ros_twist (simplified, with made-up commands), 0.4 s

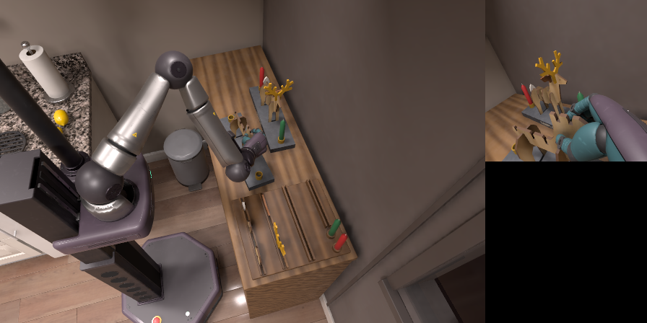R 506 236 190, -13 79 -60, 96 25 12, 3, tips 18 39 123, 22 59 124, 4 57 122, -12 65 122, -28 67 109. Base. Camera 364 -481 1142, 8 54 -84, 98 -21 -4

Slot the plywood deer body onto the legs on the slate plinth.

twist: {linear: {x: 0.018, y: -0.111, z: 0.146}, angular: {x: 0.00, y: 0.00, z: 0.00}}
gripper: {position: 0.011}
thumb: {thumb_x: -0.002, thumb_y: -0.015, thumb_z: 0.003}
index: {index_x: 0.000, index_y: 0.003, index_z: 0.000}
middle: {middle_x: 0.001, middle_y: 0.004, middle_z: 0.004}
ring: {ring_x: 0.000, ring_y: -0.003, ring_z: 0.000}
little: {little_x: 0.000, little_y: -0.003, little_z: 0.000}
cmd_vel: {linear: {x: 0.000, y: 0.000}, angular: {z: 0.000}}
